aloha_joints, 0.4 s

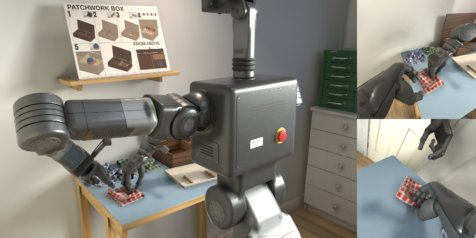R joints 70 4 -96 74 92 -40 -31, 406 164 17, -1 5 -100, -5 100 5, 8, tips 16 38 123, 23 61 125, 6 60 124, -10 40 65, -21 39 58. L joints 15 99 -52 125 -55 5 174, 331 296 112, 0 -58 -82, -100 7 -5, 30, tips 15 -24 124, 24 -70 125, 6 -70 125, -10 -40 66, -21 -39 60. Torso joints 320. Base. Camera -632 683 604, 79 -56 -26, -58 -81 -2
[0.265, 1.736, -0.905, 2.190, -0.962, 0.084, 3.031, 0.32, 0.015, -0.024, 0.124, 0.024, -0.070, 0.125, 0.006, -0.070, 0.125, -0.010, -0.040, 0.066, -0.021, -0.039, 0.060, 1.227, 0.071, -1.682, 1.284, 1.604, -0.707, -0.547, 0.08, 0.016, 0.038, 0.123, 0.023, 0.061, 0.125, 0.006, 0.060, 0.124, -0.010, 0.040, 0.065, -0.021, 0.039, 0.058, 0.320, 0.000, 0.000, 0.000]

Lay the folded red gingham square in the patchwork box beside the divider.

[0.266, 1.736, -0.905, 2.190, -0.961, 0.084, 3.031, 0.32, 0.015, -0.024, 0.124, 0.024, -0.069, 0.125, 0.007, -0.070, 0.125, -0.010, -0.040, 0.066, -0.021, -0.039, 0.060, 1.224, 0.063, -1.680, 1.274, 1.605, -0.707, -0.552, 0.00, 0.017, 0.049, 0.119, 0.022, 0.055, 0.123, 0.006, 0.054, 0.122, -0.010, 0.040, 0.060, -0.020, 0.040, 0.054, 0.320, 0.000, 0.000, 0.000]
